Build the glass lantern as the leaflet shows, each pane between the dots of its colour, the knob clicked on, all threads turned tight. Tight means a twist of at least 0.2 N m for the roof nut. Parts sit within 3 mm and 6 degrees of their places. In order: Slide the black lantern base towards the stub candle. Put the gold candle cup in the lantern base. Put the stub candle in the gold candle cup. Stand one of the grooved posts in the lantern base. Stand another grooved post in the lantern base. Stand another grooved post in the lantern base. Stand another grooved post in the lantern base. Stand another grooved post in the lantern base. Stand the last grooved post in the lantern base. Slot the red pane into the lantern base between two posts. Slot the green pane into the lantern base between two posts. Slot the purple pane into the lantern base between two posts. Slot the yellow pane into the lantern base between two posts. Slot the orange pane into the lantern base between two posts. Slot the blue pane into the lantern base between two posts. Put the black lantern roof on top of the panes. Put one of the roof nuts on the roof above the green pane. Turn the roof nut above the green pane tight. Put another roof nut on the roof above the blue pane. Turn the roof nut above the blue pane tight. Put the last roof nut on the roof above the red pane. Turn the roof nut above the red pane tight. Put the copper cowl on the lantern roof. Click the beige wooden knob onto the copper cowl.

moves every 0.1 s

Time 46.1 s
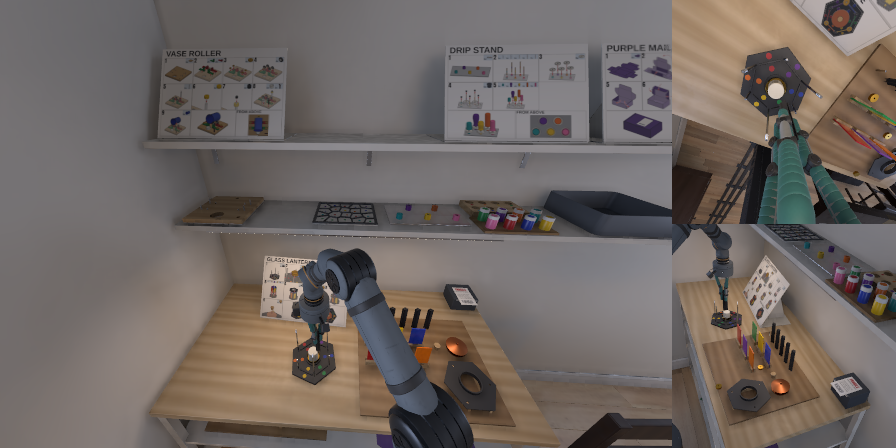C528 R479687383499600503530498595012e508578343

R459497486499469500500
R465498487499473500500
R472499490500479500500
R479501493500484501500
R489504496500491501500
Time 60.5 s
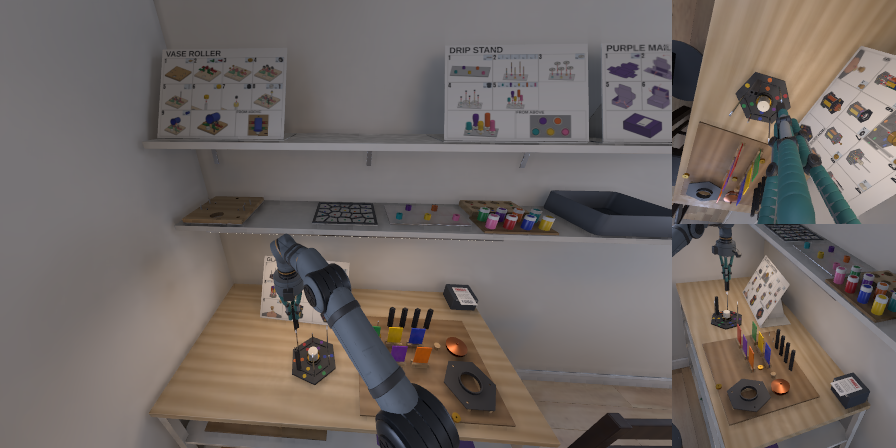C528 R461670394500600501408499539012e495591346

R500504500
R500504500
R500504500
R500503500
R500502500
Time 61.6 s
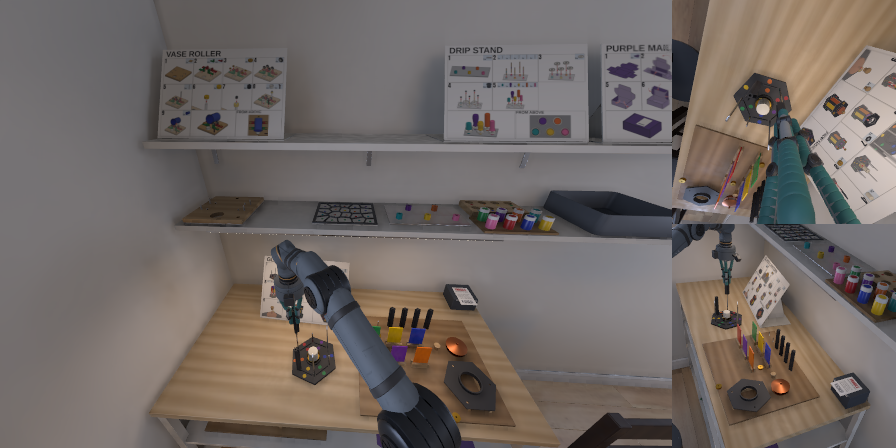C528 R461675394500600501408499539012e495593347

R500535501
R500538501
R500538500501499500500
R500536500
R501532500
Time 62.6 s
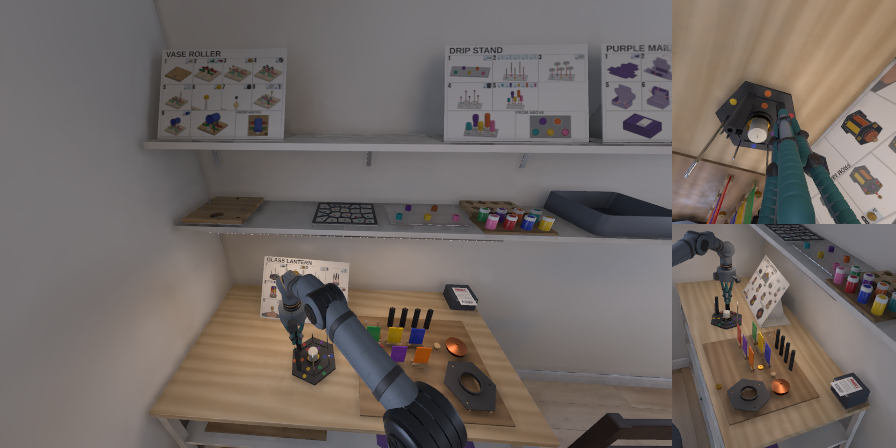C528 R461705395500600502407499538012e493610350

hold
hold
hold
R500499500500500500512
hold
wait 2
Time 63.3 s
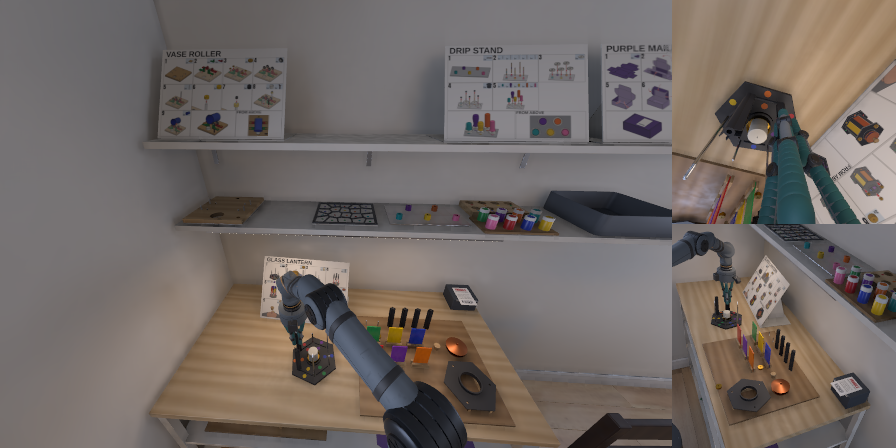C528 R461706395500600502408499538012e494610350

hold
hold
hold
hold
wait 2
R500489500
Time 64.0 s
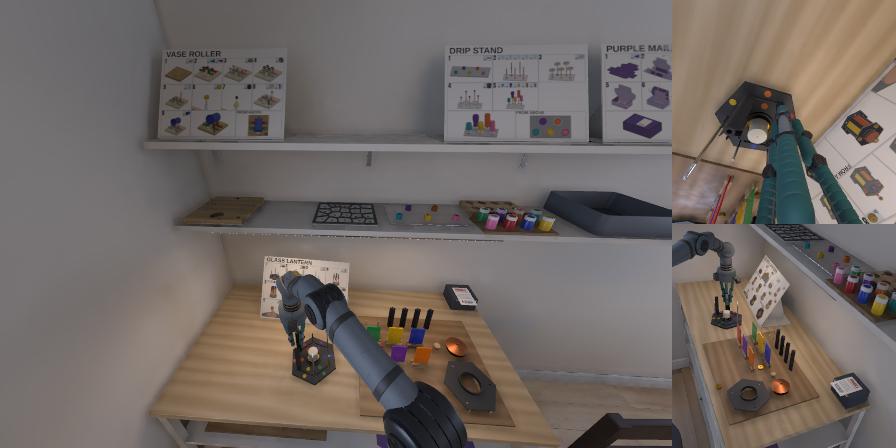C528 R461706395500600502408499538024e494610350

R500476500
R500463500
R502457499500501500520
R512460501499505500500
R525470504499510500500
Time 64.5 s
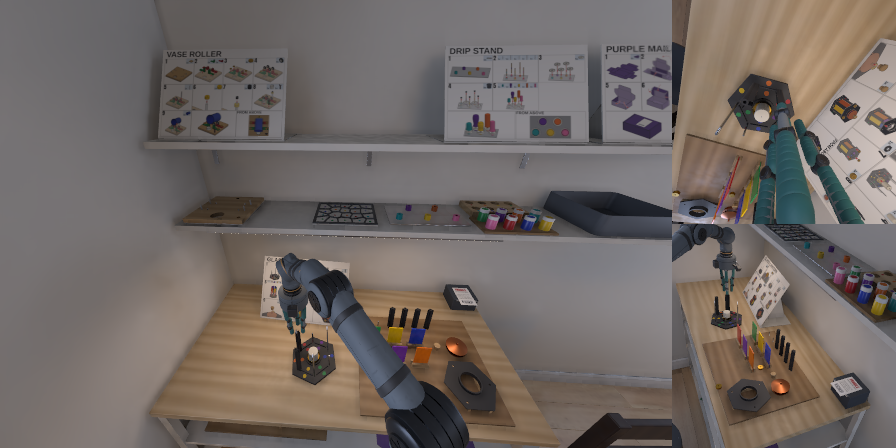C528 R463687395499600502409499541033e497597348

R539484507499515500500
R547495508499519500500
R551500509499520500500
R551500509500520500500
R550500509500520500500
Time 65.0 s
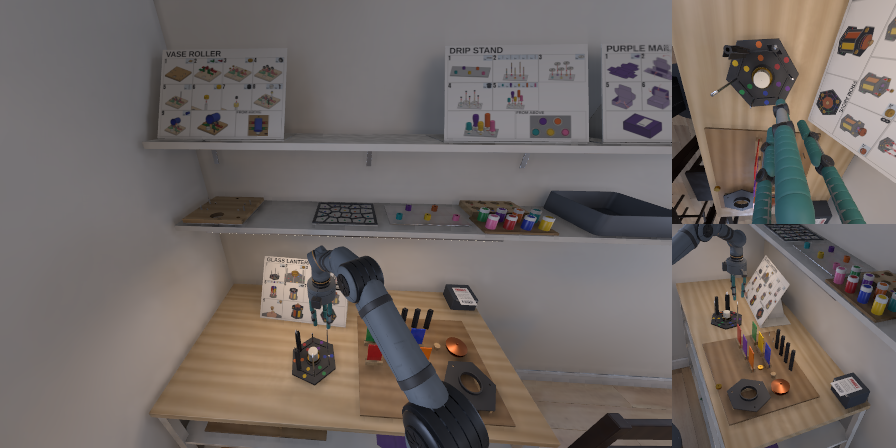C528 R490683400499600502430498572044e514588350

R551500509499521500500
R551502509499520500500
R552503510500520500500
R551504509500520500500
R551505509500521500500
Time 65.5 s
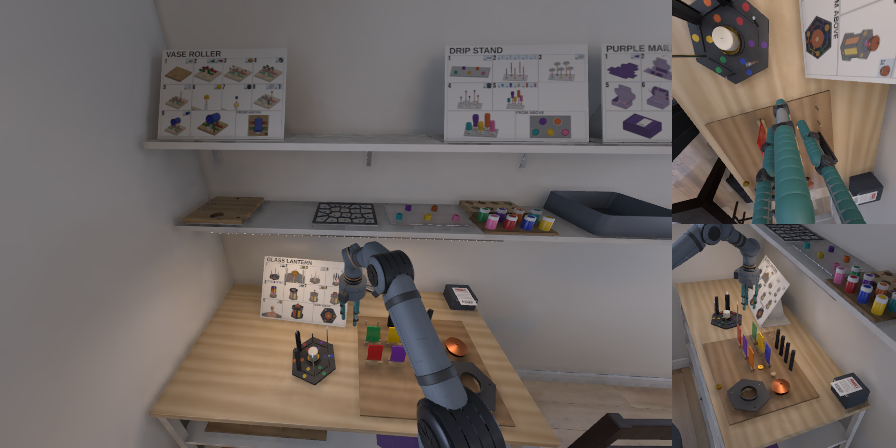C528 R518685405499600502463498593044e532585353

R551506508499521500500
R550505509500520500500
R546505509500518500500
R540504507500516500500
R532503506500513500500
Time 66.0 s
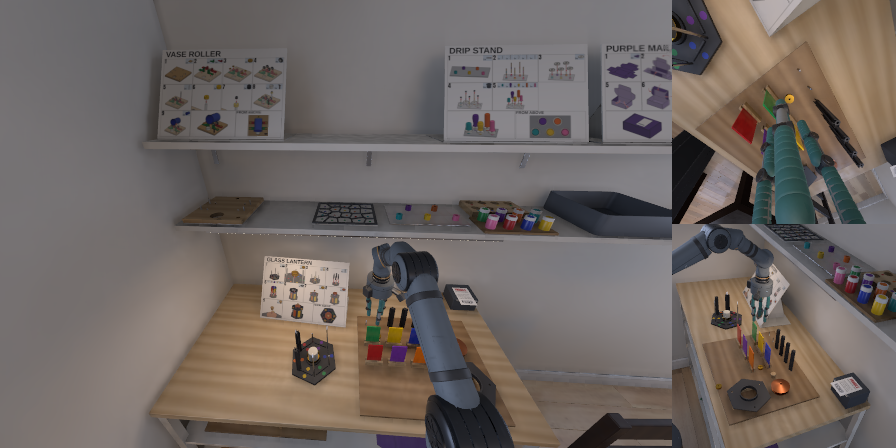C528 R542687409499600501496499600044e547588356

R525502505500510500500
R518502503500507500500
R511501502500504500500
R505500501
R501500500500500499500
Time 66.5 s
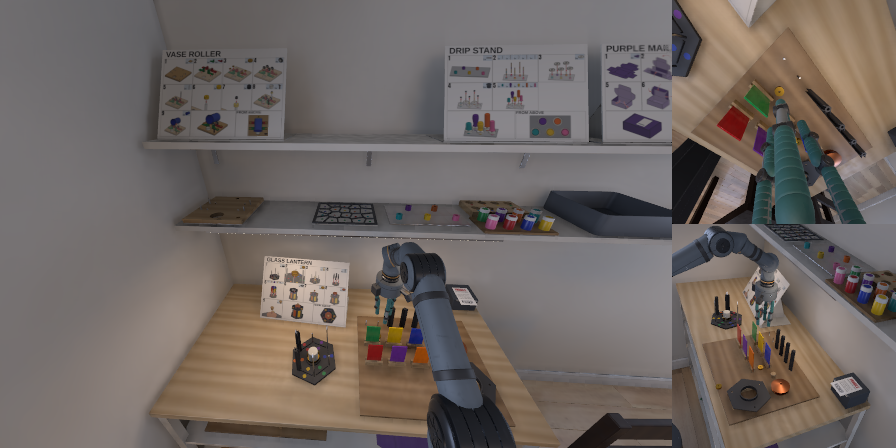C528 R549688411499600501506499600044e553589357

hold
hold
hold
R507504504501500500500
R516509508502500500500
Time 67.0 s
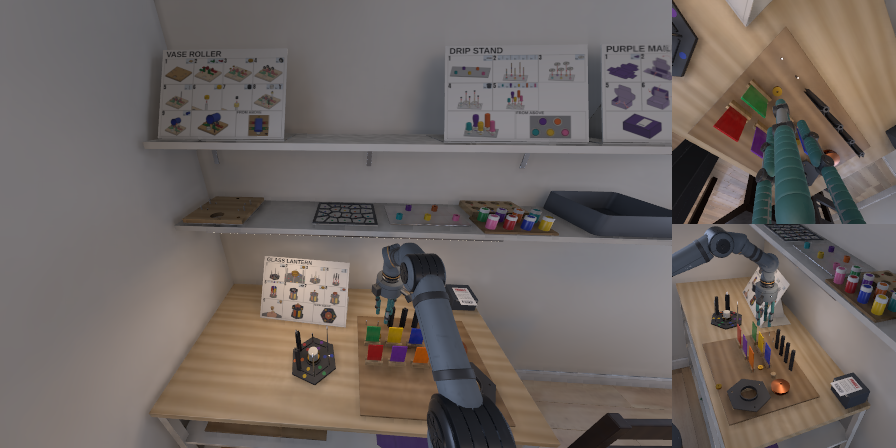C528 R550688411500600502505498600044e553590358

R524512511502500499500
R525514514502500499500
R521515516502500499500
R514516519502500499500
R508516521
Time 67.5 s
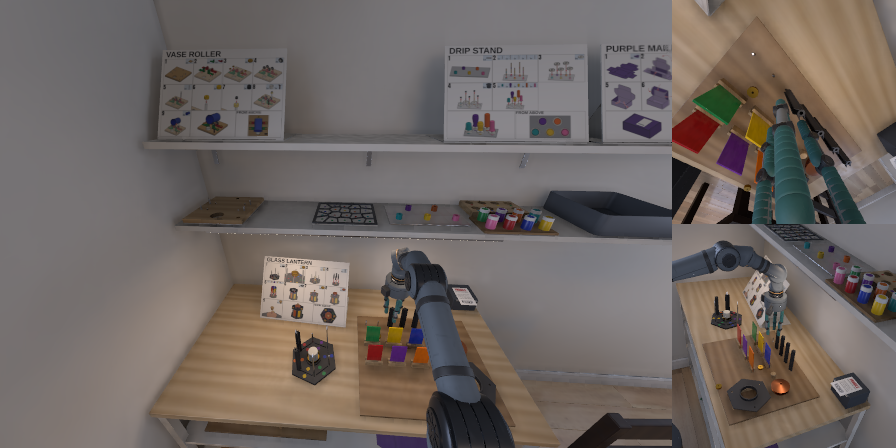C528 R562697420501600505505495600044e558601362

R503517522501500500488
R501518517
R500519511
R501515506
R501512502
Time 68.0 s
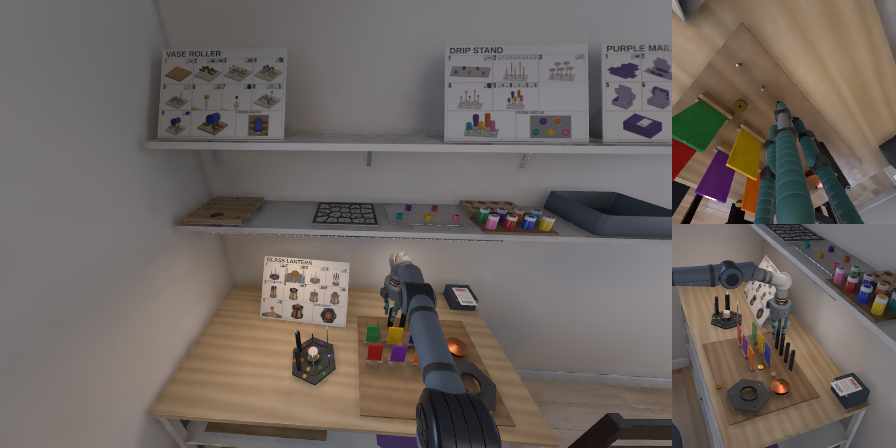C528 R563706426501600505505495600032e557620365

R500506501
hold
R500500501
R500500501500500500480
hold
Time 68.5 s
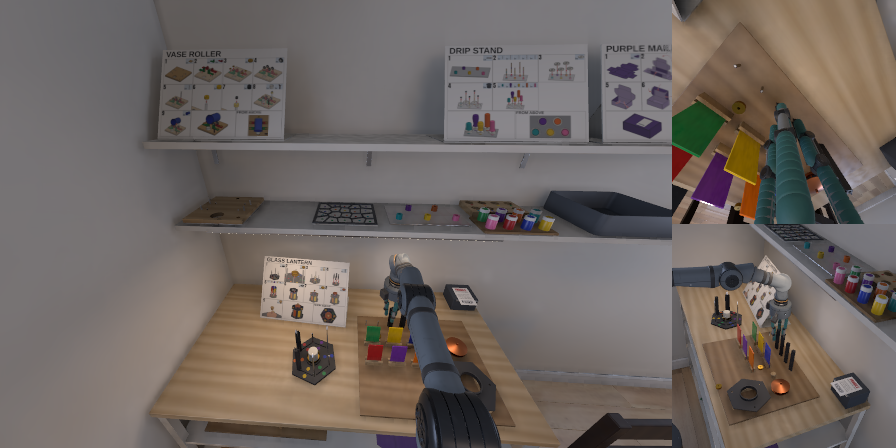C528 R563707427501600505505495600031e557622365

hold
hold
hold
hold
R500499501
R500493501
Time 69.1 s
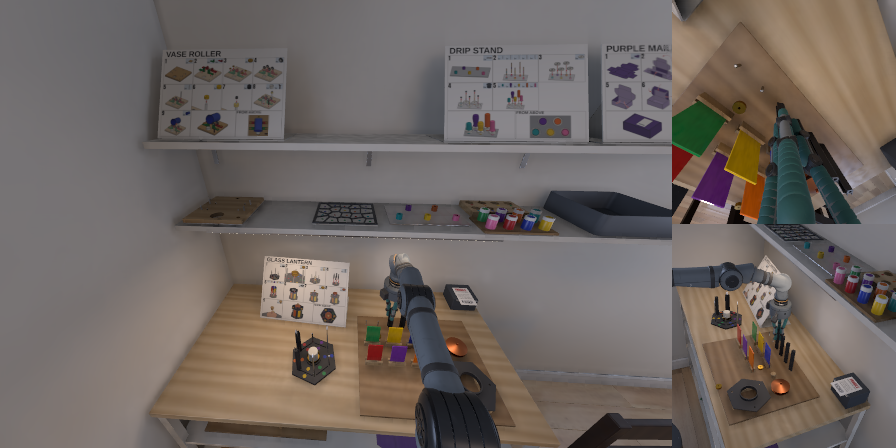C528 R562707426501600505505495600014e557622365

R500486501
R500479501
R500478501501500500493
R500484501501500500493
R500493500500500500493
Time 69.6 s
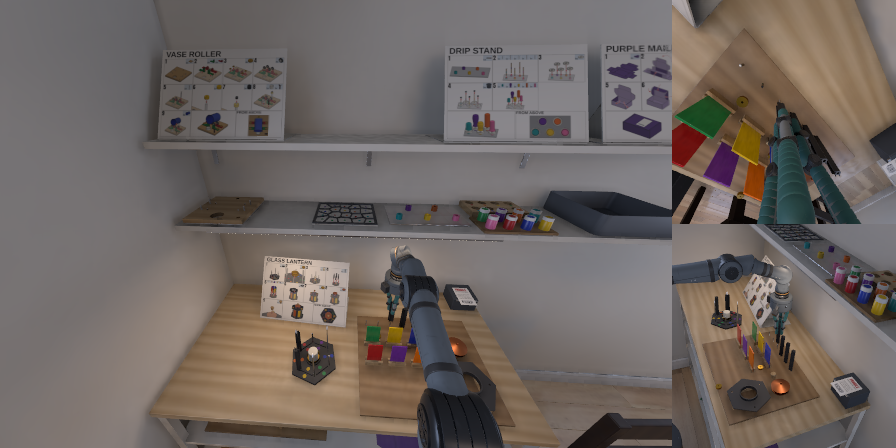C528 R562697427501600506505494600013e557614365

hold
R500500500
hold
hold
hold
hold
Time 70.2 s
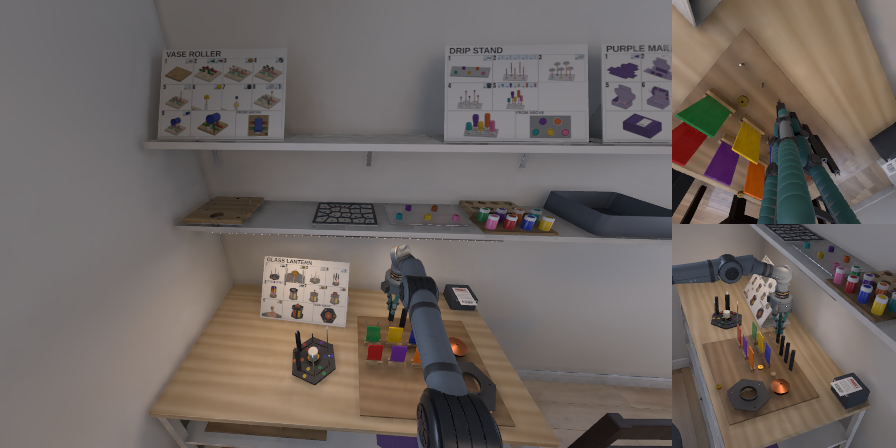C528 R563697427501600505505495600012e557614365

R490499496500508500500
R480497492500517501500
R470493488500526501500
R463492484500532501500
R459492483500535501500
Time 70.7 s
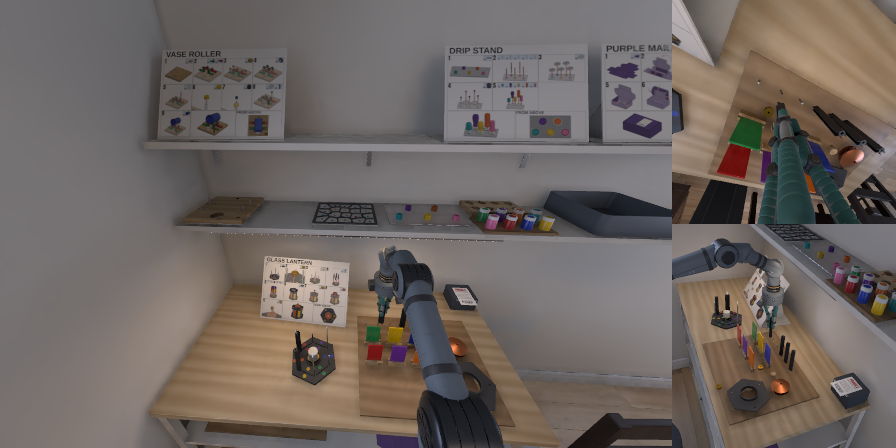C528 R548695421501600506547494588012e550601363

R459491483499536502500
R459488483499536502500e478482491
R460486483499536502500
R461485482499536502500
R460485483499536502500
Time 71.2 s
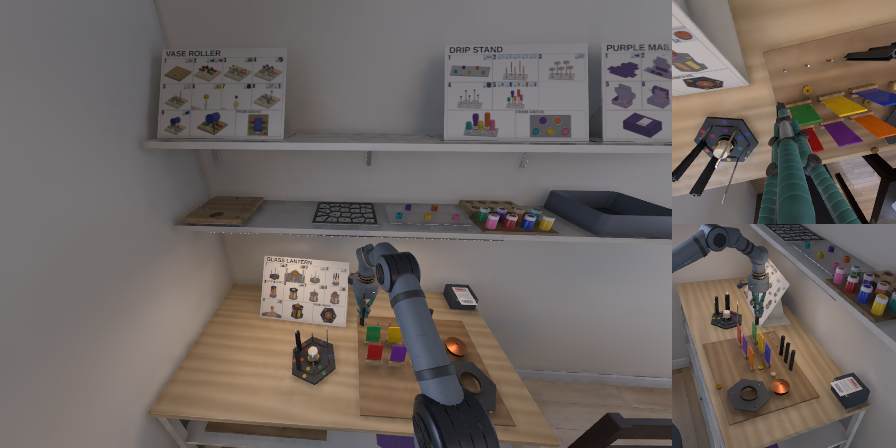C528 R526688411500600504592498539012e537589358

R460485483499536501500
R461485483499536501500
R464485480499537501500
R467485476499536501500
R469485472499536501500
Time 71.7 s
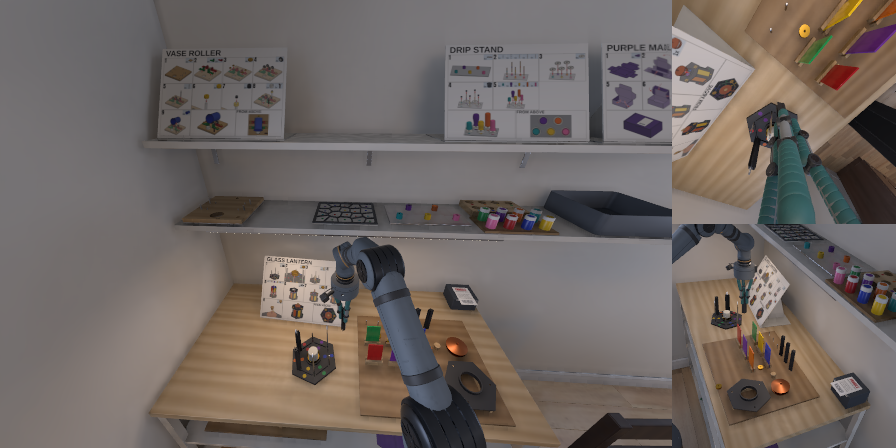C528 R506679400500600503596501472012e525580350

R469485469499536501500
R471485468499536501500
R471485467499537500500
R471485468499536500500
R471485468499536501500
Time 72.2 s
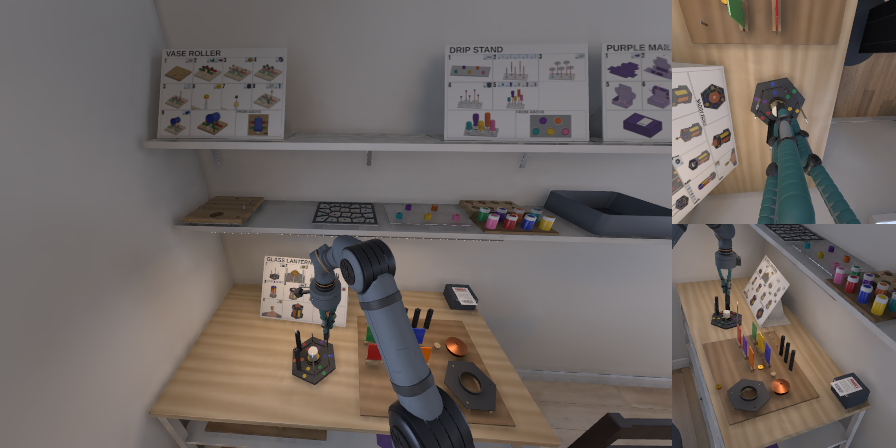C528 R492672384500600503563502422012e515569338

R473486470499534501500
R476488473499530500500
R481492479499524500500
R486497485499518500500
R492502491499511500500
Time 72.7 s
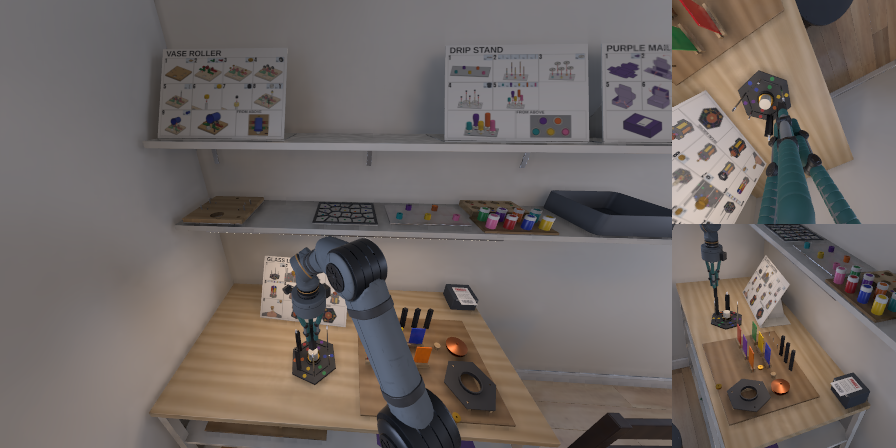C528 R480667371500600502515502401012e509563329

R497506496
hold
R500502500500500501500
R500500500
R500500500500500500500
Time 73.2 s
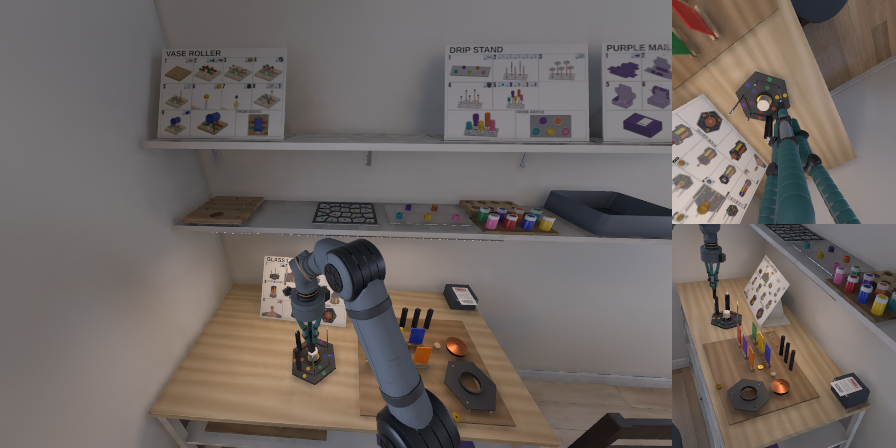C528 R479669370499600501513502401012e508564329

hold
hold
hold
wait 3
R501502500500499501500
R502504500
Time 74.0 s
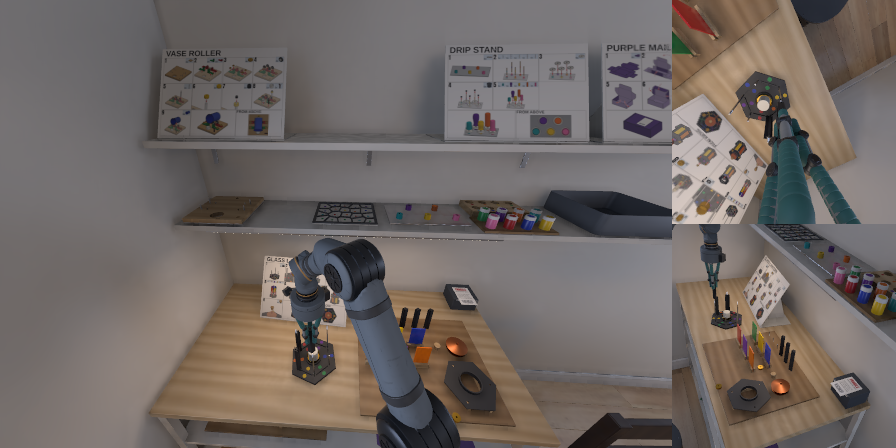C528 R479669370499600501513501401012e508564329

R501504500
R500504500
R500504500
R500504500
R501504500
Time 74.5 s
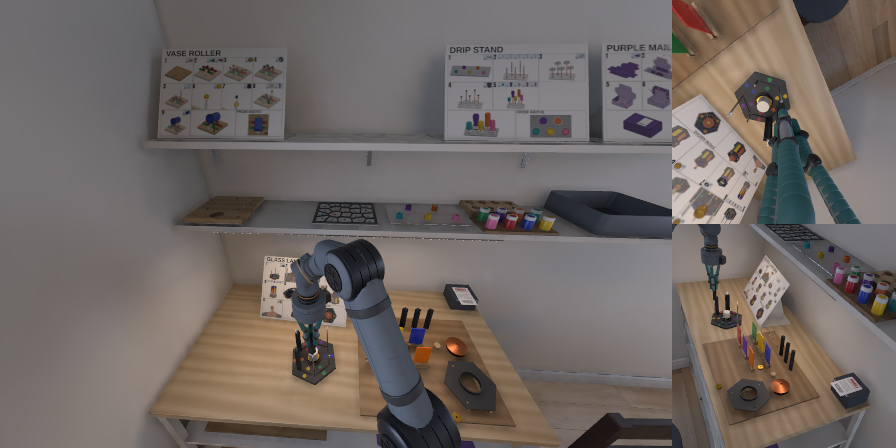C528 R480671370498600501514502401012e508565330

hold
R500500500
hold
hold
hold
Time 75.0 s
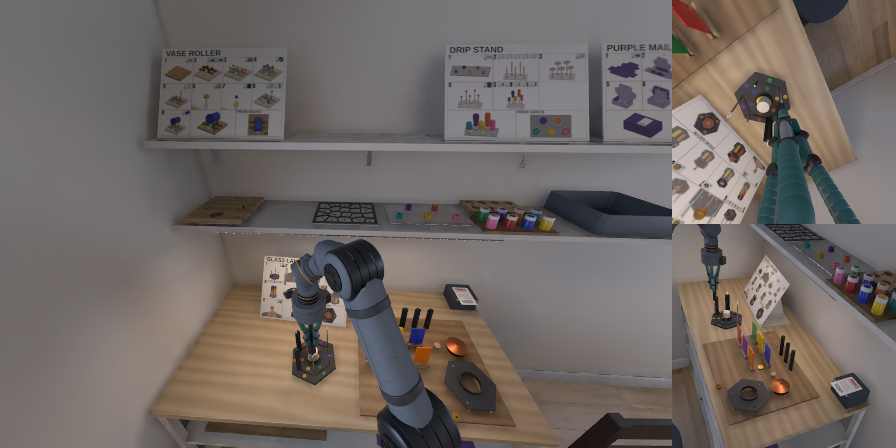C528 R479672370498600501514501401012e508565330

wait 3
R500501500
R500502500
hold
hold
R500500500
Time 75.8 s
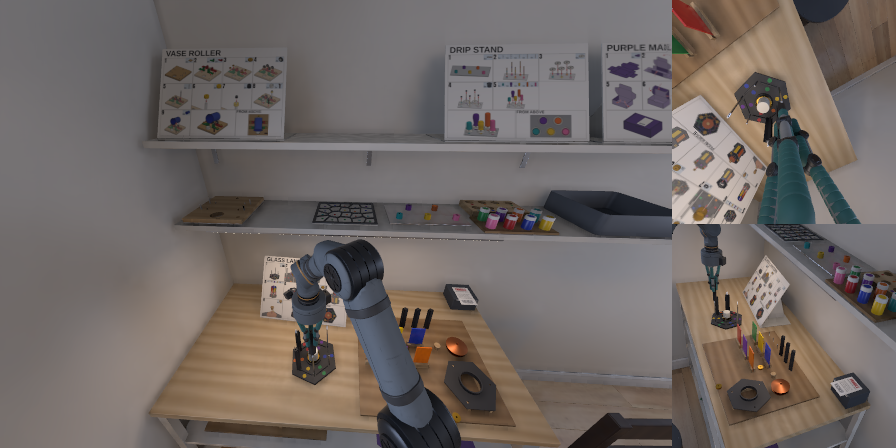C528 R480672370499600501514501401012e508565330

hold
R500501500
R500509500
R500520500
R500530500
R500535501
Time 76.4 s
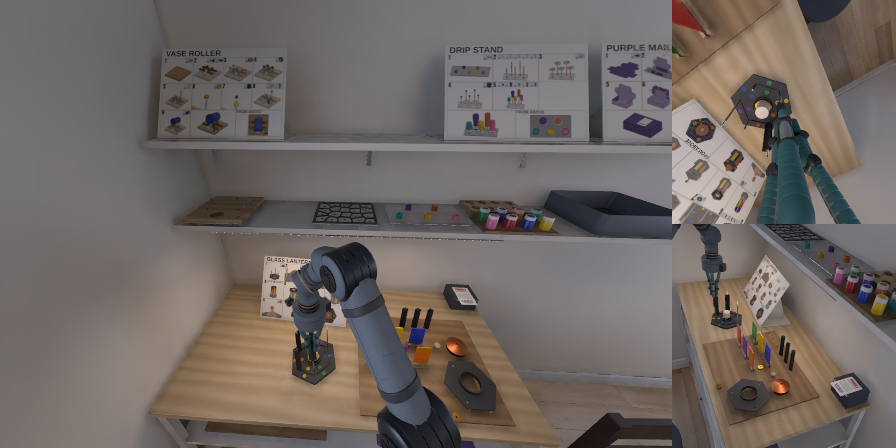C528 R480682370499600501514501401012e505568334

R500537501
R500538500
R500536500
R499531500
R500523500
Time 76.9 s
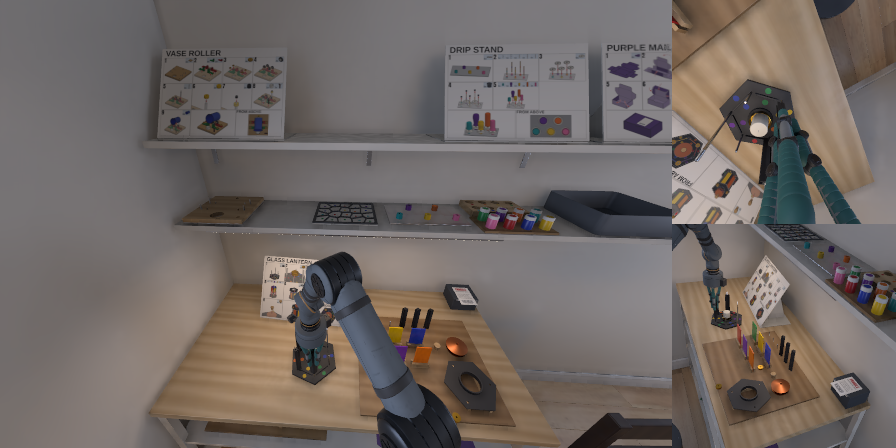C528 R479701370499600501513501401012e500579341

R500516500
R500510500
R500507500
hold
R500501500
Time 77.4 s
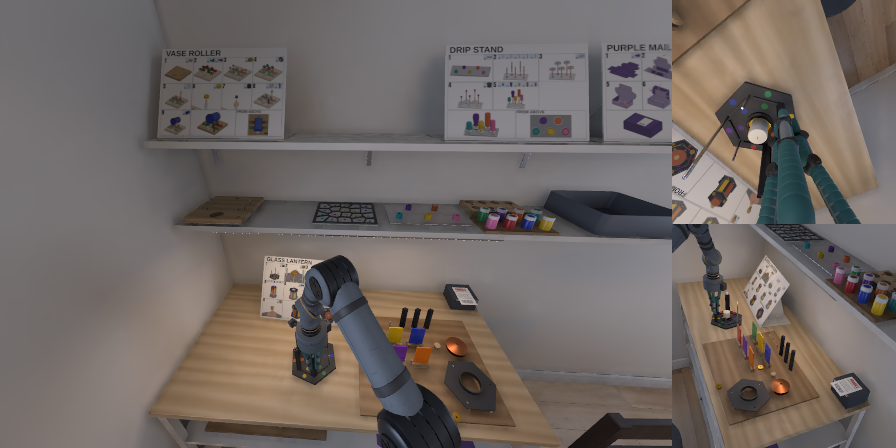C528 R479706371498600501513502401012e499583343

hold
hold
R500500500500500500512
hold
hold
hold
